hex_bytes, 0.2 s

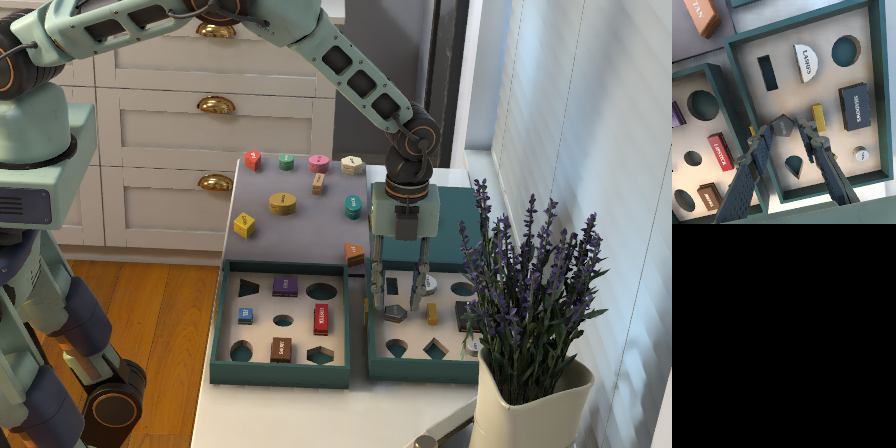R 146 952 1412, 1 100 0, 100 -1 0, 41. Base. Camera 1015, 3 51 86, 100 -5 0

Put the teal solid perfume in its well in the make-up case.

9187D475B800800800AB8800800800
